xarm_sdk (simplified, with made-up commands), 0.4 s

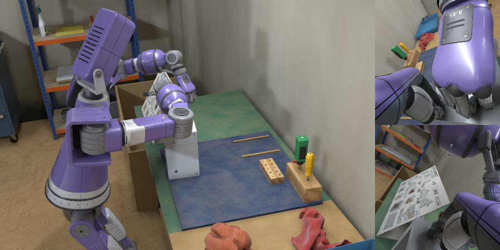R 344 315 1097, 7 20 -98, 32 92 21, 0, tips 13 46 119, 25 49 125, 3 49 124, -12 50 122. L 422 325 1099, -6 12 -99, -44 89 13, 0, tips 14 -43 123, 21 -51 125, 4 -49 125, -13 -51 122. Base. Camera 117 -1457 1999, 15 86 -49, 98 -21 -6
right.set_servo_cartesian([344.1, 314.9, 1097.2, 167.9, 0.1, 160.6])
right.set_gripper_position(0)
right.move_thumb(13.4, 45.9, 118.6)
right.move_index(24.6, 49.1, 125.3)
right.move_middle(3.2, 49.0, 124.0)
right.move_ring(-12.2, 50.5, 121.6)
left.set_servo_cartesian([422.3, 325.3, 1099.1, 172.6, 0.1, -153.5])
left.set_gripper_position(0)
left.move_thumb(14.1, -43.3, 123.5)
left.move_index(21.3, -51.2, 124.7)
left.move_middle(3.8, -49.3, 125.0)
left.move_ring(-12.8, -51.3, 121.7)
base.move(0.0, 0.0, 0.0)

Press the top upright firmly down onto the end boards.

right.set_servo_cartesian([344.7, 314.3, 1074.8, 168.5, 0.0, 160.5])
right.move_thumb(9.0, 42.2, 119.8)
right.move_index(25.7, 51.5, 125.6)
right.move_middle(3.3, 49.3, 124.7)
right.move_ring(-12.2, 51.4, 121.7)
left.set_servo_cartesian([422.0, 327.7, 1076.3, 172.1, -0.2, -153.5])
left.move_thumb(15.0, -53.1, 119.1)
left.move_index(21.5, -47.9, 123.5)
left.move_middle(3.9, -47.0, 123.6)
left.move_ring(-12.8, -51.2, 121.8)
base.move(-0.1, -0.1, 0.0)
